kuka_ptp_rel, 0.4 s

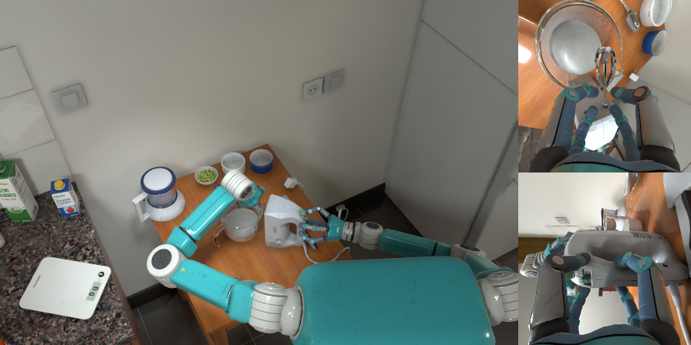R joints 46 15 -63 79 -15 10 -76, 466 152 113, 27 96 2, -67 21 -72, 55, tips 0 -35 122, 27 0 122, 0 33 122, -41 0 123. L joints 46 67 -30 113 -109 81 76, 510 313 190, 43 -18 -88, 81 50 29, 31, tips 0 21 123, 20 0 123, 0 -24 124, -20 0 123. Torso joints 393. Base. Camera -574 288 1561, 66 0 -75, -4 -100 -3

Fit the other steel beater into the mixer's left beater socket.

R: PTP_REL {A1 0.01, A2 -0.01, A3 0.01, A4 -0.07, A5 0.01, A6 0.06, A7 0.01}
R: GRIP(39.7)
L: PTP_REL {A1 -8.38, A2 10.16, A3 5.07, A4 8.42, A5 5.33, A6 2.90, A7 10.34}
L: GRIP(28.9)
L: SET_middle({middle_x 0.0, middle_y 0.4, middle_z -1.0})
